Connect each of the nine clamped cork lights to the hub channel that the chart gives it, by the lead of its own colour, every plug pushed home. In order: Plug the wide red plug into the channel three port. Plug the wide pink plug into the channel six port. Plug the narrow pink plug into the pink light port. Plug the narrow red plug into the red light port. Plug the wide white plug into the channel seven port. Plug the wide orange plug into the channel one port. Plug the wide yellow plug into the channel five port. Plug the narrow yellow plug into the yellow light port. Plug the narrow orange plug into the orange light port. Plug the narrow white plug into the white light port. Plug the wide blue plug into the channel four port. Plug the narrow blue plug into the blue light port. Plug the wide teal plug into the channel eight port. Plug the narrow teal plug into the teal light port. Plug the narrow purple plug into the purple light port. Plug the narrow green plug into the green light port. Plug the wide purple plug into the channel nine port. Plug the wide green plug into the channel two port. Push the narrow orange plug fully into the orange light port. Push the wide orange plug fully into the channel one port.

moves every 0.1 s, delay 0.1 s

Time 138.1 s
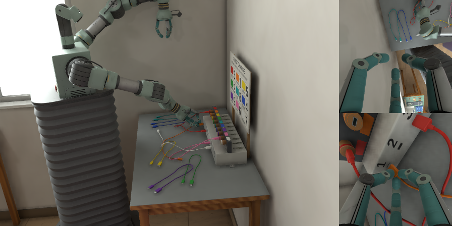C523 R529714714576565503435576498009t500489647i510509647m490508647e473640653 L489592763500600500537500407030t500523647i520489647m480489647e421548758

R506498497m500496500
R503498497i498493498m500495499
R500498497i498492498m500494499
R499498497t500496500i502494499m496497499
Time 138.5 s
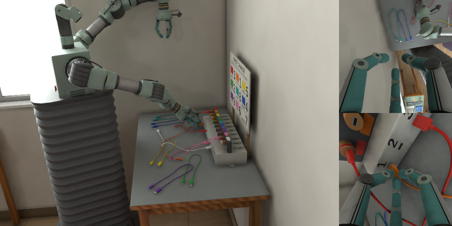C523 R529714714576565503435576498008t500489647i510508647m491507647e473640653 L490592763500600500537500407030t500523647i520489647m480489647e421549758

Rt500488500i510499499m488502499
Rt500489500i512501499m487504499
Ri512502499m487505500
Ri508503500m491504500
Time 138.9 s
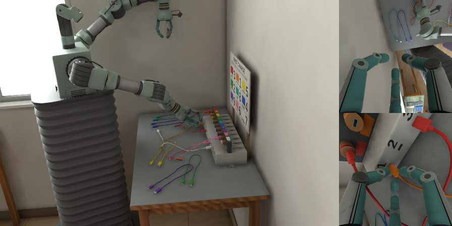C523 R529714714577564503436577498028t500478647i520508645m479509646e473640653 L490592763500600500537500407030t500523647i520489647m480489647e421548758

Ri501503501m495503500 L497499498
Rt500501500i499504501m498503500
Rt500505498i493500499m507499499
Rt500510496i488495495m514495496
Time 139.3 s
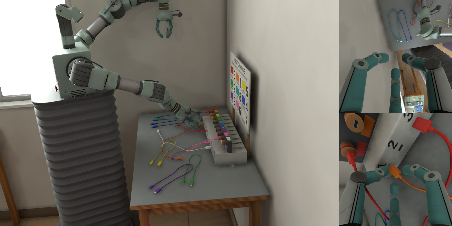C523 R529714714577564503436577498032t500479646i521512646m476512646e473640653 L490592763500600500537500407030t500523647i520489647m480489647e421548758

Rt500512495i485492493m517492494
Rt500508497i490494496m511494496
Rt500502500i498499500m502499500
Rt500496503i504502503m496503503
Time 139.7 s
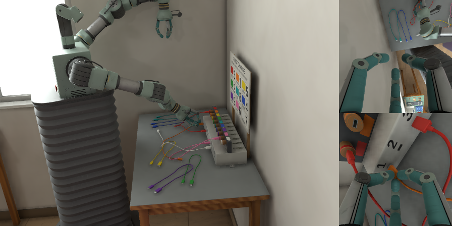C523 R529714714577564503436577498007t500489642i510506642m489506642e473640653 L490592763500600500537500407030t500523647i520489647m480489647e420548758

R499498499i505503503m495503503
R496498499
R493498498t500500501i501500501m499500501
R493498498t500504499i496498499m504498499
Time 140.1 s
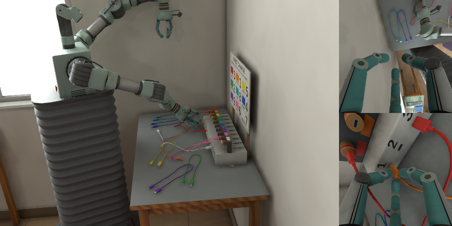C523 R528714714577564503436577498017t500485645i514508645m485509644e473640652 L490592763500600500537500407030t500523647i520489647m480489647e421548758

Rt500505498i494497498m506497498
Rt500500501i501501502m499501502
Rt500500502i501500503m499501503
Ri501500503m499501503
Rt500502501i498498501m502499501
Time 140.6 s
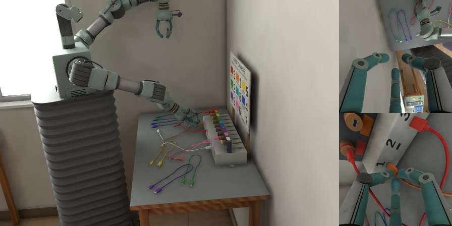C523 R527714714577564503436577498013t500488646i513508646m486508646e473640652 L490592763500600500537500407030t500523647i520489647m480489647e420548758

Ri496498500m504498500
Rt500504498i494497497m505497497
Rt500509495i488493493m511493493
Rt500499500i499500500m501499500
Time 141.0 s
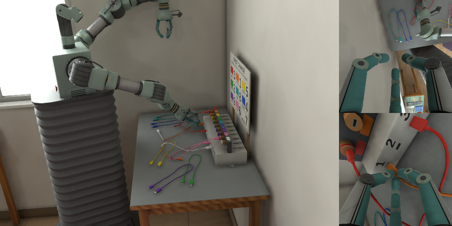C523 R527714714577564503436577498004t500491646i509505646m491506645e473640652 L490592763500600500537500407030t500523647i520489647m480489647e420548758

Ri502502502m497502502
Rt500499501i498500499m501500500
Rt500505498i492496496m507497497
Rm507496496
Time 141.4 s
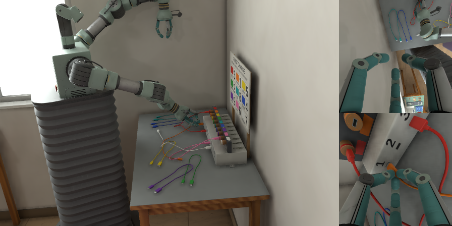C523 R527714714577564503436577498005t500491646i509505646m490505646e473640652 L490592763500600500537500407030t500523647i520489647m480489647e420548758

R499498499500499500500t500498499i499500498m501500498
R499498498t500496502i502501502m499501502
Ri502502502
R501499498
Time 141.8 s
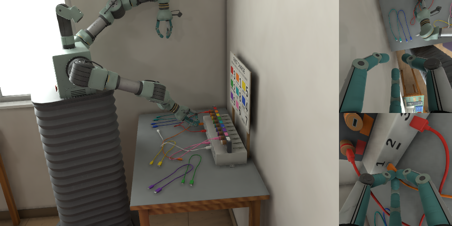C523 R527714714577564503436577498006t500489646i510505647m490506646e473640652 L490592763500600500537500407030t500523647i520489647m480489647e421548758

R506498499
R510498500
R512498500
R513498499500501500500i499498499m500499499
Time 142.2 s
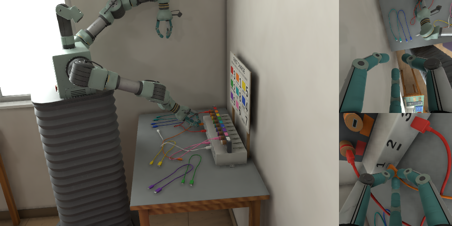C523 R529714714576564504436576498008t500489647i510508647m490507647e473640652 L490592763500600500537500407030t500523647i520489647m480489647e420548758

R512497498m500497499
R510497498i499494499m501495499
R505497497i499493499
R501497497i498492499m501493499
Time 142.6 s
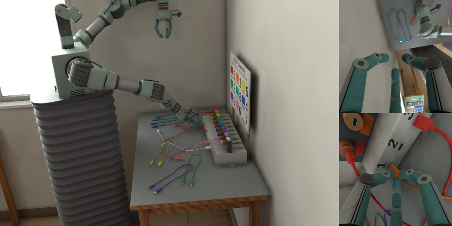C523 R529714714576565503435576498010t500489647i510510647m490509647e473640653 L489592763500600500537500407030t500523647i520489647m480489647e421548758

R500497496i498491498
R499498497t500493500i505495498m494497499
Rt500488500i511499498m488501499
Ri513501499m487503499
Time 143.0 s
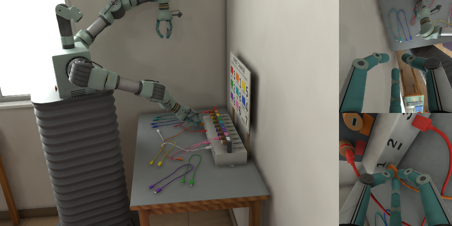C523 R529714714576565503435576498010t500486647i511506646m489506646e473640652 L490592763500600500537500407030t500523647i520489647m480489647e421548758

Ri510504500m488504499
Ri503505501m492505500
Ri499504501
Rt500503499m501503500
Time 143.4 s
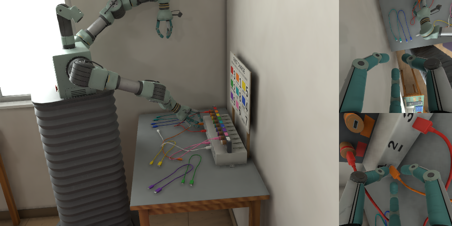C523 R529714714577564503436577498033t500477647i522510646m476510645e473640652 L490592763500600500537500407030t500523647i520489647m480489647e421548758

Rt500507498i494498498m508499499
Rt500510496i489495495m514495496
Rt500509496i489494494m514493495
Rt500505498i494497498m507496498
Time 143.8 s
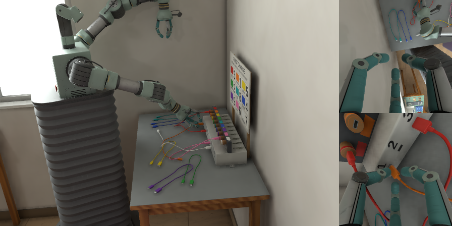C523 R529714714577564503436577498017t500485644i514508643m484509644e473640652 L490592763500600500537500407030t500523647i520489647m480489647e420548758

Rt500500501i500500501m500500501
Rt500497502i504503503m496503503
R498498499t500497502i505503503m495503503
R495498498500500499500
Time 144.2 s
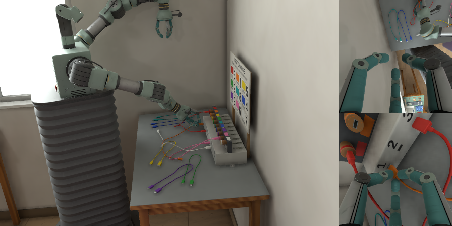C523 R529714714577564503436577498014t500486644i513507643m486508644e473640652 L490592763500600500537500407030t500523647i520489647m480489647e420548758

R492498498500500498500t500501500i499500500m501500500
Rt500504499i495497498m505497498
Rt500506498i492495497m508496497
Rt500501502i500500502m501500502
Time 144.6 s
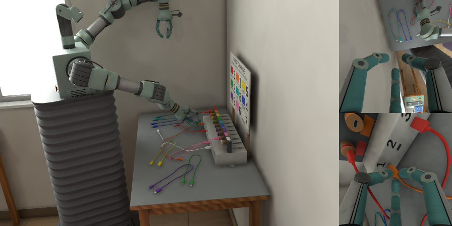C523 R528714714577563503437578498012t500487644i512507644m487508644e473640652 L490592763500600500537500407030t500523647i520489647m480489647e420548758

Rt500500502i502501503m499501503
Ri502501503m498501503
Rt500501501i499499501m502498501
Ri497498501
Rt500505498i494497497m506496497
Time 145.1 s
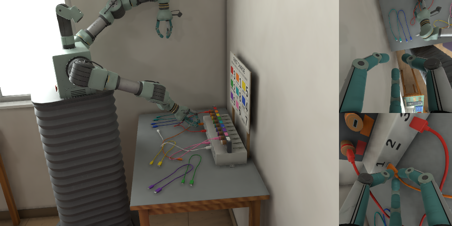C523 R527714714578563503437578498010t500489646i512507646m488507646e473640652 L490592763500600500537500407030t500523647i520489647m480489647e420548758

Rt500501500i499499500m502499500
Ri499500500
Rt500498501
R500498499500499500500i500500501
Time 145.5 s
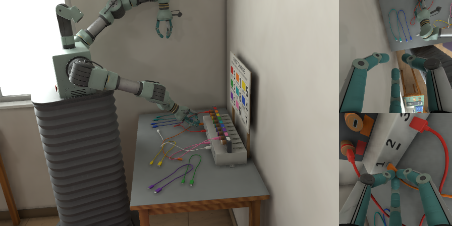C523 R527714714578563503437578498005t500490646i510505646m491505646e473640652 L490592763500600500537500407030t500523647i520489647m480489647e420548758

R502498498500498501500
R504498499500499502500
R507498499
R509498500500501501500
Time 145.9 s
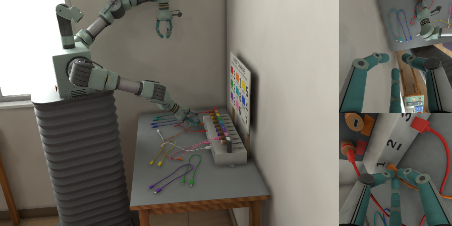C523 R528714714577564504436577497006t500489646i510506647m491506646e473640652 L490592763500600500537500407030t500523647i520489647m480489647e420548758

R511498500
R511498499500501499500i499498499
R510498498m500497500
Ri499495499
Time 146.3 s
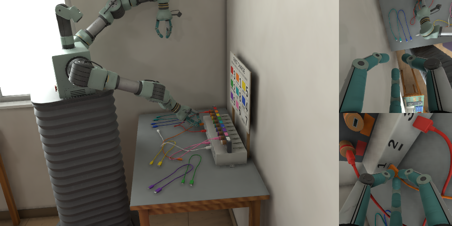C523 R529714714576565503435576498009t500489646i510509647m491508647e473640653 L489592763500600500537500407030t500523647i520489647m480489647e421548758

R508498497m500496500
Ri498494499m500495500
Ri498493499
Ri498492498m500494499
hold
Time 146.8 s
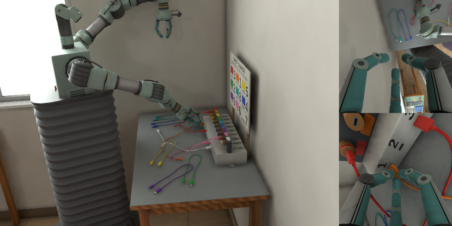C523 R529714714576565503435576498008t500489646i510509647m491508647e473640653 L489592763500600500537500407030t500523647i520489647m480489647e421549758

Ri497491498m499494499
Rm499494499
R509497496
R511496495i497491498
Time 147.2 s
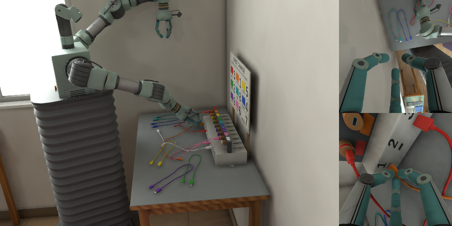C523 R529714714576565503435576498007t500489646i510507647m490506646e473640653 L490592763500600500537500407030t500523647i520489647m480489647e421549758

R512496495m500494499
R513495495i497491498
R513495495
R512496495i497491498m501494500
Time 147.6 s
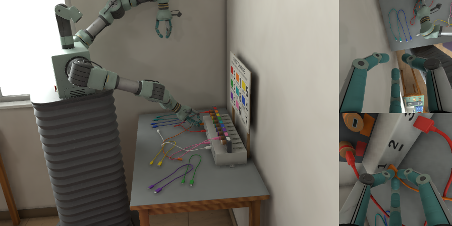C523 R530714714576565503435576498007t500489646i510507647m490506646e473640653 L489592763500600500537500407030t500523647i520489647m480489647e421549758

Rm501494500
Ri497490498
hold
Rm501494499
hold
Ri497490497
R510497496
R506497497
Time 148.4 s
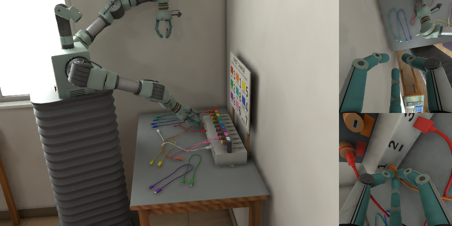C523 R530714714575566503434575498006t500489646i510506647m490506647e473640653 L489592763500600500537500407030t500523647i520489647m480489647e421549758

R501497497i496490497
R497498498t500499500i497491497
R497498498t500491500i505496497m493501499
Rt500488500i509501497m489505499
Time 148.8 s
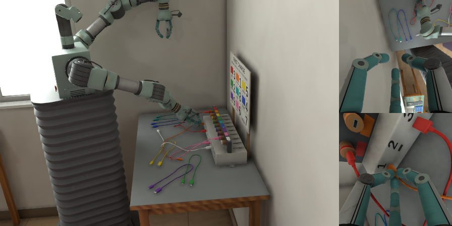C523 R529714714576565503435576498005t500489646i510503647m490503647e473640652 L490592763500600500537500407030t500523647i520489647m480489647e421549758

R498497498i511503498m487507499
Ri509507500m489507500
R497498499i504508502m492506500
Ri501507502m496505501
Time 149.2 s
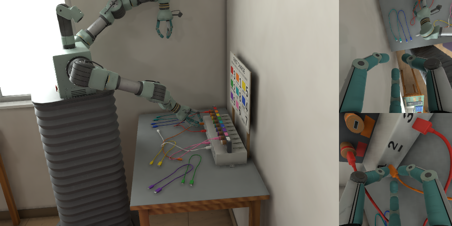C523 R529714714577564503436577498029t500478646i520506644m478509645e473640652 L490592763500600500537500407030t500523647i520489647m480489647e421548758

Rt500501499m499503500
Rt500506498i494499498m508498498
Rt500511496i488494495m515493495
Rt500514494i483491491m519490492
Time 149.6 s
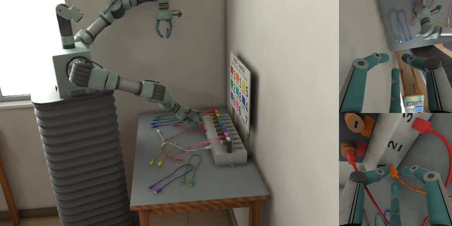C523 R529714714577564503436577498027t500480645i518510645m479511645e473640652 L490592763500600500537500407030t500523647i520489647m480489647e420548758

Rt500510496i488493494m514493494
Rt500503499i496498499m505498499
Rt500488506i512507507m489507507
Rt500486506i516509508m485509508
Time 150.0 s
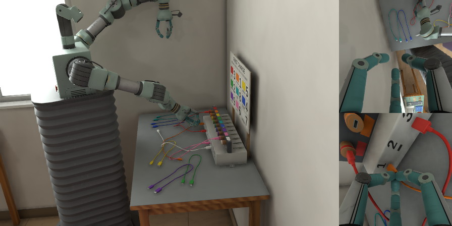C523 R529714714577564503436577498002t500491641i507504640m492504640e473640652 L490592763500600500537500407030t500523647i520489647m480489647e420548758

Ri514508506
Rt500495501i506503502m494503502
Ri501500500m498501500
Ri499499500
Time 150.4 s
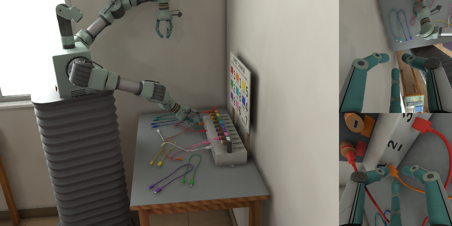C523 R529714714577564503436577498032t500477647i521512647m479512647e473640652 L490592763500600500537500407030t500523647i520489647m480489647e420548758

R493490499
R486479498m501500500
R474462498
R463446497m501499500e516476486
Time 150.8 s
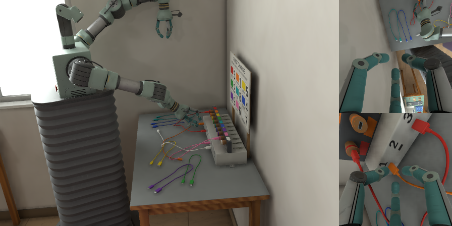C523 R526710714577564503436577498031t500477647i520511647m479512647e475638650 L490592763500600500537500407030t500523647i520489647m480489647e420548758

R456437493500501505500
R456435486499502512500
R462445477500509522500
R470458469501518530500m501500500
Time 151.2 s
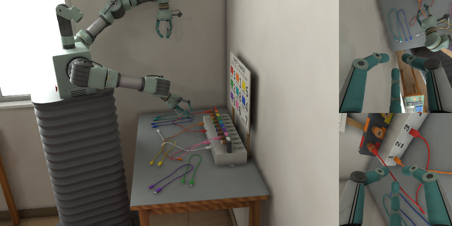C523 R512691711570571501429570500030t500477647i520511647m480511647e481628643 L490592763500600500537500407030t500523647i520489647m480489647e421548758

R475472461504528535500
R478480455506535537500
R477487449509540534500
R477492444511544529500
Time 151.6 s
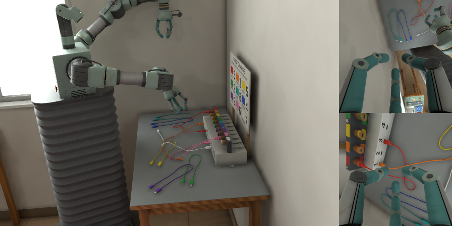C523 R504685697538592489413539530030t500477647i520511647m480512647e485619634 L490592763500600500537500407030t500523647i520489647m480489647e421548758

R475497440510548521500
R475502436508551513500
R474506435502552505500
R475510436496552499500
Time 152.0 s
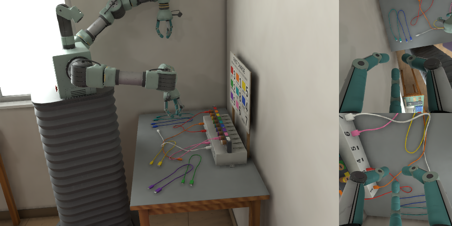C523 R496685678514598486435520574030t500477647i520511647m480512647e487615618 L490592763500600500537500407030t500523647i520489647m480489647e420548758

R476514439488550496500
R477516442481548494500
R479519445474546494500
R481522448468543495500
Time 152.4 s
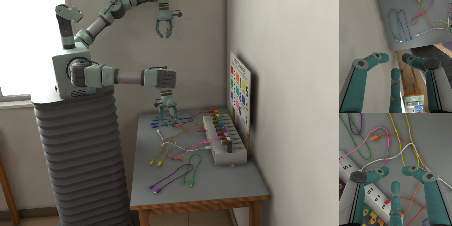C523 R488690659506593465482536591030t500477647i520511647m481512647e487610614 L490592763500600500537500407030t500523647i520489647m480489647e421548758

R483527450463539498500
R483534451459534502500
R485539455466526503500
R487542460477516503500
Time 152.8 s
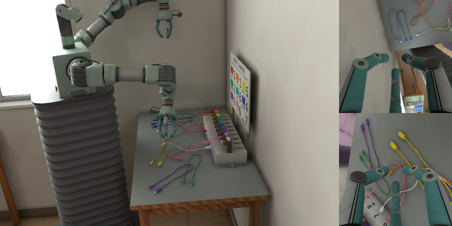C523 R482701641483569430515572567030t500477647i520511647m481512647e487614628 L490592763500600500537500407030t500523647i520489647m480489647e421548758

R490538467
R492531474
R494520483
R497511491
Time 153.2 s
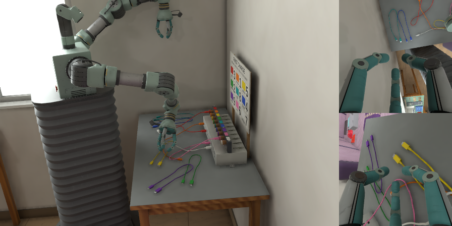C523 R480711633479564426517577562030t500477647i520511647m481512647e485623627 L490592763500600500537500407030t500523647i520489647m480489647e420548758

hold
hold
hold
hold
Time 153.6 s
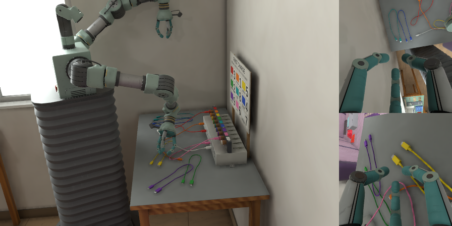C523 R480712633480564426517577562030t500477647i520511647m481512647e485624627 L490592763500600500537500407030t500523647i520489647m480489647e421548758

R490504485500501500500e498510484
R483510472500503500500e496518468
R481516465
R486518469
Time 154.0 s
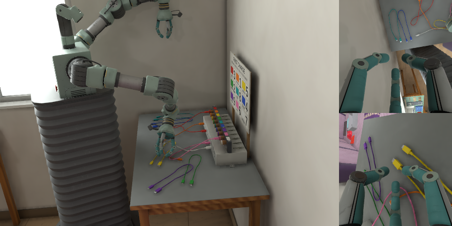C523 R476715627478564427518577562030t500477647i520511647m481512647e484628619 L490592763500600500537500407030t500523647i520489647m480489647e420548758

R492518480
R496516490t500504500i495498500m504497500
R498511497t500505500i494497500m505497500
Rt500505500
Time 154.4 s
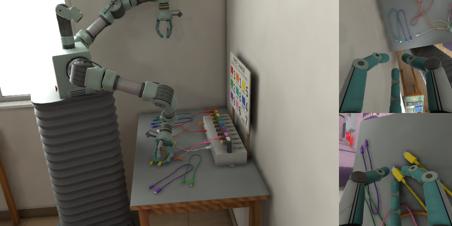C523 R475720622478564427519577562022t500480647i517507646m483507646e483632615 L490592763500600500537500407030t500523647i520489647m480489647e421548758

Rt500505500i494500500m505500500
Rt500505500i494501500m505501500
Rt500505500i499504500m501504500
Rt500505500i499504500
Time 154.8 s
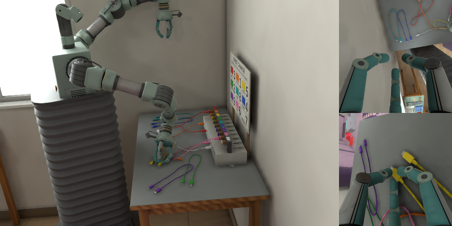C523 R475720622478564427519577562013t500486647i514504646m485504646e482632616 L490592763500600500537500407030t500523647i520489647m480489647e421548758

Rt500505500
Rt500505500
Rt500505500m500505501
Rt500505500
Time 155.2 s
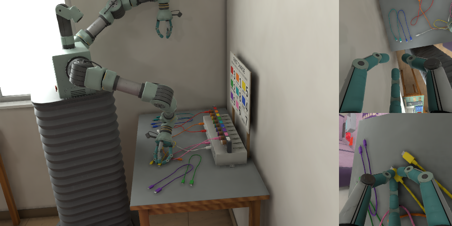C523 R474720622478564427519577562010t500492647i514504646m485504645e482632615 L490592763500600500537500407030t500523647i520489647m480489647e421548758

Rt500501499i497503500m503503500
R499501499t500505496i491499496m509500497
Rt500509493i485496492m515496493
R499500499t500510494i483495491m516495492
R498494499
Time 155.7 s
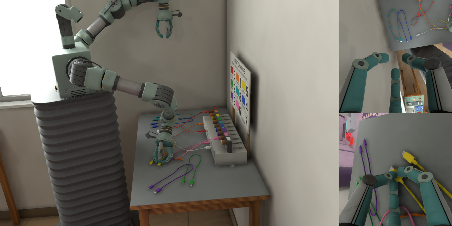C523 R474721622478564427519577561005t500496644i513503645m486503645e482632615 L490592763500600500537500407030t500523647i520489647m480489647e421548758

R498488500t500507496
R499479500t500506497m516496492
R499474500
R499478500
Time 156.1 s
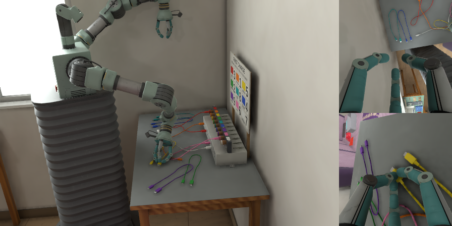C523 R474716622478565427519576562004t500497644i513504645m486504645e484629615 L490592763500600500537500407030t500523647i520489647m480489647e421548758

Rt500505497i483495491
hold
R499497500
Rt500504498m517496491
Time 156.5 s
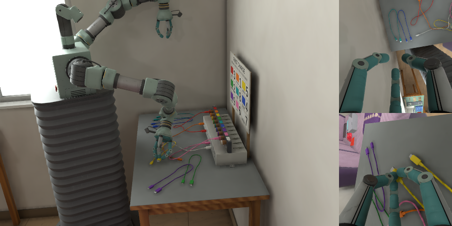C523 R474713622478564427519576562004t500497644i513504645m486504645e484626614 L490592763500600500537500407030t500523647i520489647m480489647e421548758

hold
hold
hold
Ri482495491
R499499501
